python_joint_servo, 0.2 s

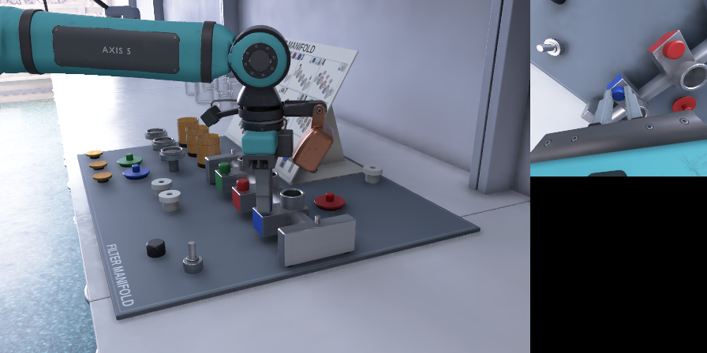R joints 22 24 70 0 85 7, 839 -319 78, 1 -1 -100, 48 88 0, 21. Base. Camera 571 -1005 391, 34 87 -35, 93 -37 -2
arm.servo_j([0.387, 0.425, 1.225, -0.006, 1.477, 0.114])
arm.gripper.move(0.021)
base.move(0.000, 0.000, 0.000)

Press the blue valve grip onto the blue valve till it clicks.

arm.servo_j([0.386, 0.425, 1.223, -0.004, 1.487, 0.114])
arm.gripper.move(0.000)
